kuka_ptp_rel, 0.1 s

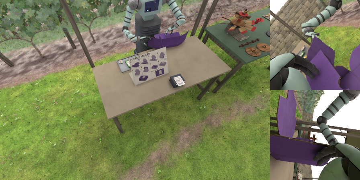R joints 14 28 0 100 125 -82 -96, 467 -169 892, 65 56 -51, -40 83 40, 64, tips 13 1 105, 17 78 106, 3 78 105. L joints 51 29 -19 93 117 -111 -8, 491 82 962, 0 -12 -99, 4 99 -12, 44, tips 10 -11 104, 18 -67 106, 3 -67 105. Torso joints 247. Base. Camera 1732 -687 1964, -51 13 -85, 29 96 -3

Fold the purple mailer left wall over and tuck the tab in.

R: PTP_REL {A1 -1.12, A2 -1.29, A3 -1.03, A4 2.17, A5 -2.12, A6 1.30, A7 0.31}
R: GRIP(64.2)
L: PTP_REL {A1 0.01, A2 -0.02, A3 0.00, A4 -0.05, A5 -0.01, A6 0.00, A7 -0.03}
L: GRIP(44.6)
L: SET_thumb({thumb_x 1.4, thumb_y -0.8, thumb_z 0.2})
